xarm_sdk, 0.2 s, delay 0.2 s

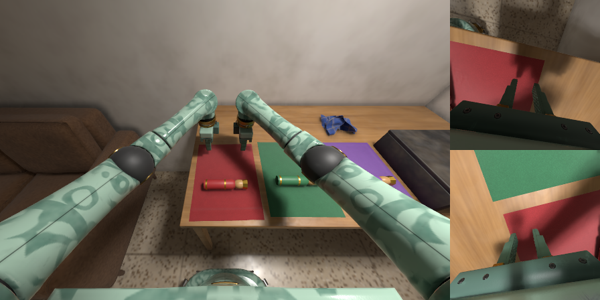R 611 -79 36, -1 0 -100, -100 0 1, 32. L 612 69 39, 0 1 -100, 100 -1 0, 32. Base. Head 0 50. Camera 168 0 527, 64 0 -77, 0 -100 0
right.set_servo_cartesian([610.8, -79.0, 36.4, 179.5, -0.2, -90.2])
right.set_gripper_position(247)
left.set_servo_cartesian([611.7, 68.8, 38.7, -180.0, -0.7, 89.3])
left.set_gripper_position(247)
base.move(0.0, 0.0, 0.0)
head.move(-0.1, 50.0)

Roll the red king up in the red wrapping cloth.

right.set_servo_cartesian([554.4, -78.9, 54.8, 179.3, -0.2, -90.2])
left.set_servo_cartesian([555.1, 69.5, 57.6, -179.9, -0.7, 89.3])
base.move(-0.1, -0.1, 0.0)
head.move(-0.2, 50.0)
